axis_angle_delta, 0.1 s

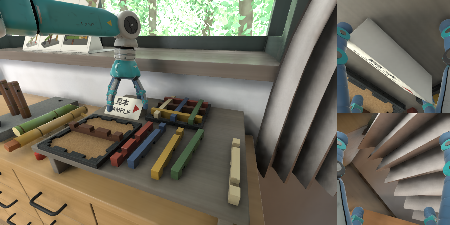R 456 -246 180, 78 18 -59, 20 -98 -4, 126, tips 0 -73 123, 72 0 123, 0 72 123, -72 0 123. L 581 290 123, -12 3 -99, 99 -12 -12, 126, tips 0 73 123, 68 0 125, 0 -73 123, -68 0 125. Base. Camera 167 26 316, 86 26 -44, 29 -96 0

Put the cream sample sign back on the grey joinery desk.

right position: 0.0 0.0 0.0; thumb: 0.0 0.0 0.0; index: 0.0 0.0 0.0; middle: 0.0 0.0 0.0; ring: 0.0 0.0 0.0
left position: 0.0 0.0 0.8; rotation: -0.73 0.30 -0.62 0.1; thumb: 0.0 0.0 0.0; index: -0.4 0.0 0.1; middle: 0.0 0.0 0.0; ring: 0.5 0.0 0.1
base: 0.0 0.0 0.0
